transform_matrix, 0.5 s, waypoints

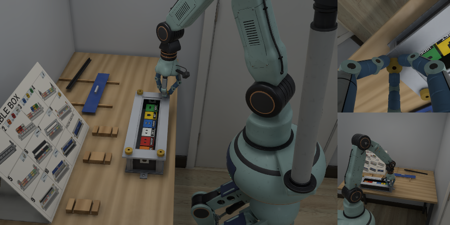R 288 -217 896, 0 0 -100, 95 32 0, 17, tips 0 -15 145, 14 7 146, -16 10 145. Base. Camera 281 896 1620, -1 -80 -59, -100 -3 6
matrix: -0.318 0.948 0.003 0.288 0.948 0.318 0.003 -0.217 0.001 0.004 -1.000 0.896; gripper: 0.017; thumb: 0.000 -0.015 0.145; index: 0.014 0.007 0.146; middle: -0.016 0.010 0.145
base: 0.000 0.000 0.000

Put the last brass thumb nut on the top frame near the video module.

matrix: 0.753 0.659 0.002 0.290 0.659 -0.753 -0.001 -0.215 0.001 0.003 -1.000 0.895; gripper: 0.002; thumb: 0.000 -0.002 0.139; index: -0.007 0.000 0.134; middle: 0.002 -0.003 0.133
